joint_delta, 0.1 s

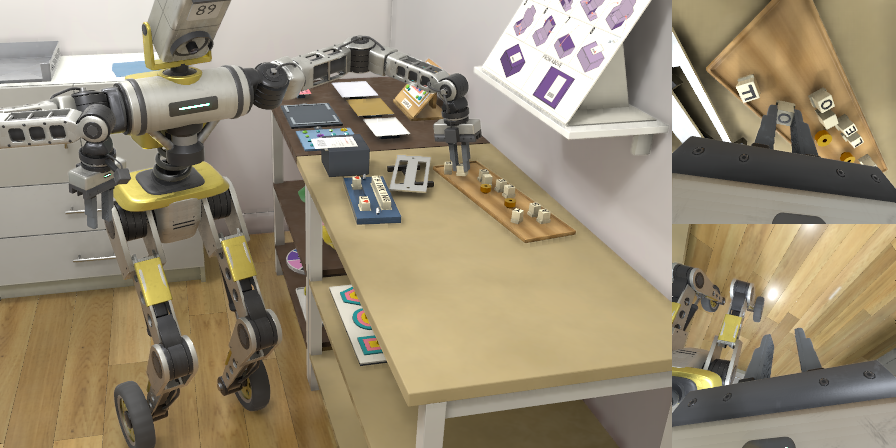R joints 113 77 -101 136 -73 101 -148, 270 -282 103, -12 -6 -99, 47 -88 0, 30. L joints 55 103 -65 84 -85 72 -80, 311 644 42, 15 11 -98, 88 44 18, 19. Torso joints 297. Base. Camera 1723 -636 792, -76 48 -44, 53 85 1

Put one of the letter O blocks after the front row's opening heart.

R499500499500498499500500 L543560441586471399540491 T501 B500500500
